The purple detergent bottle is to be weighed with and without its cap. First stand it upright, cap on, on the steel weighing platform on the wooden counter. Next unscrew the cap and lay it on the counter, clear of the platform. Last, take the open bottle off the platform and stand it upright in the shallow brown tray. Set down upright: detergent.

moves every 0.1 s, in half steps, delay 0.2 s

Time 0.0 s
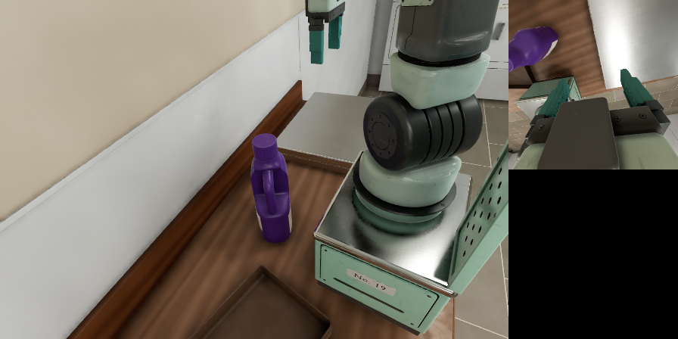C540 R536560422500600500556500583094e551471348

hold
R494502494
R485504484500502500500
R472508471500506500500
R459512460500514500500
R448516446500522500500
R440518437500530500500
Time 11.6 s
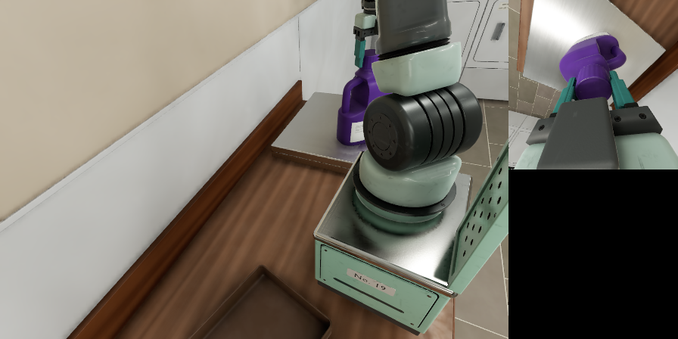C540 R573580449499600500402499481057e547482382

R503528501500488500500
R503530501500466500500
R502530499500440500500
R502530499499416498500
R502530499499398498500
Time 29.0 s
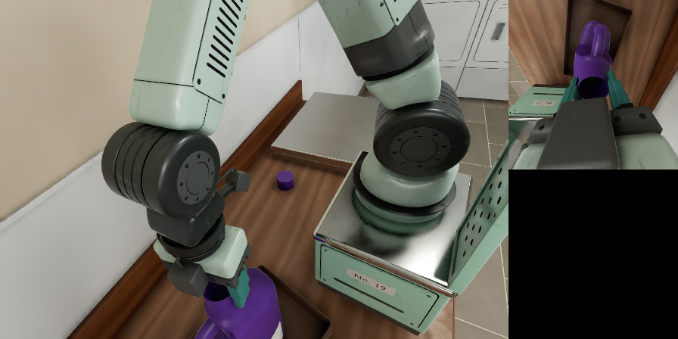C540 R475592295500600500406500534049e510481347

hold
R500490500500500500500
hold
hold
hold
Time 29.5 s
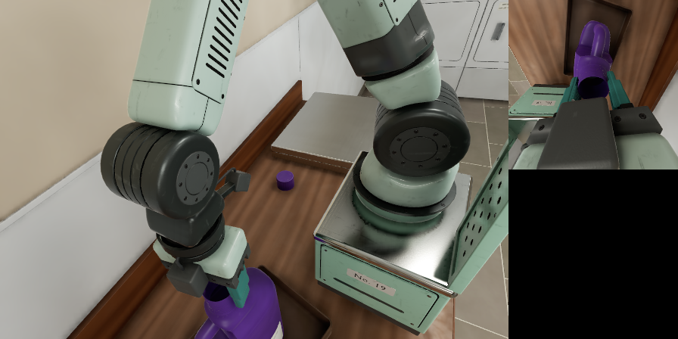C540 R475592295500600501406500534049e510481346

hold
R500500500500500500540
R500500500500500500540
R500500500500500500540
R501500502498500501540
R501500502498500501530
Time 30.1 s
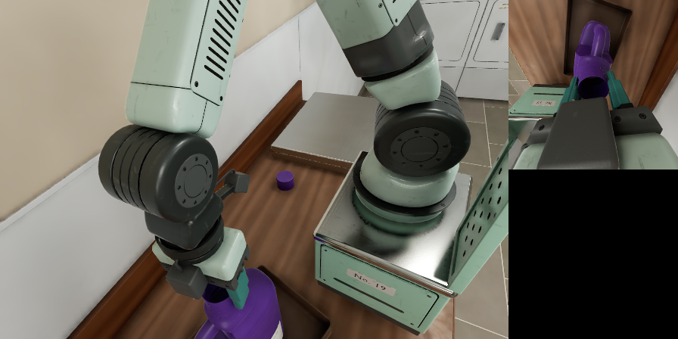C540 R475593295500600501406500534050e509482346

hold
hold
hold
R500498500
R501492502
R502480503
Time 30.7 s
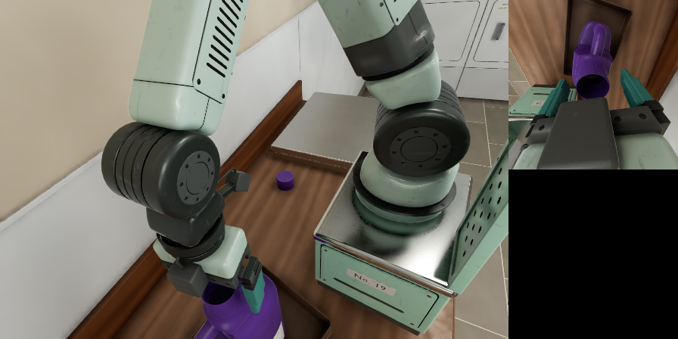C540 R475592295500600500406500534094e510481347

R502460503
R501440502
R500424500
R500418500
R502424499
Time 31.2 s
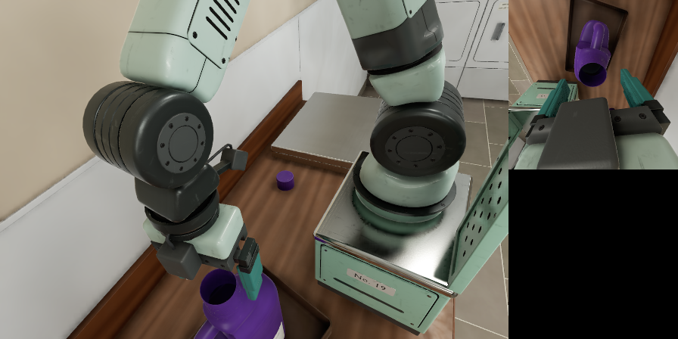C540 R475580295499600500406499534094e520477347

R500436500e540488496
R500456500e525492498
R500472500e517496496
R500488500e508498497
R500496500e502500499
